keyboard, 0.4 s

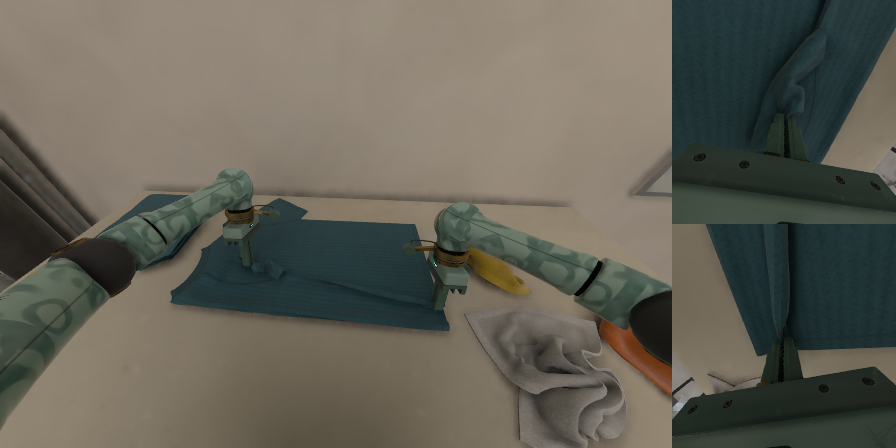R 244 493 291, -3 95 -30, 7 30 95, 3. L -247 481 415, -2 96 -29, -7 -29 -95, 3. Base. Head 7 40. Camera 1341, 0 64 77, 100 0 0

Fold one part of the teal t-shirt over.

R> f2 s1 x3 L> f8 s3 x3
